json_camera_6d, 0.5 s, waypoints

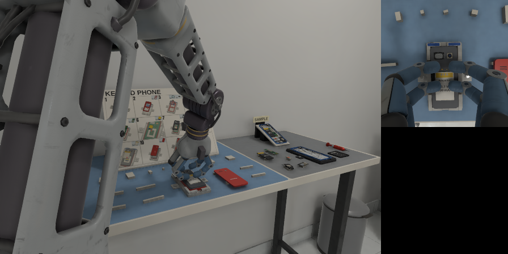R -6 141 682, -15 83 54, 91 -10 40, 12, tips 18 -14 131, 18 14 130, -18 14 130, -18 -14 130. Base. Camera 323, 0 -97 -23
{"arm": {"position": [-0.006, 0.141, 0.682], "rotation": [-0.382, -0.555, 0.739, 0.913, -0.099, 0.397], "gripper": 0.012, "thumb": [0.018, -0.014, 0.131], "index": [0.018, 0.014, 0.130], "middle": [-0.018, 0.014, 0.130], "ring": [-0.018, -0.014, 0.130]}, "base": [0.000, 0.000, 0.000]}

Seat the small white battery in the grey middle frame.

{"arm": {"position": [-0.006, 0.127, 0.679], "rotation": [-0.383, -0.548, 0.743, 0.912, -0.097, 0.399], "gripper": 0.012, "thumb": [0.018, -0.014, 0.131], "index": [0.018, 0.016, 0.131], "middle": [-0.018, 0.014, 0.130], "ring": [-0.018, -0.015, 0.131]}, "base": [0.000, 0.000, 0.000]}
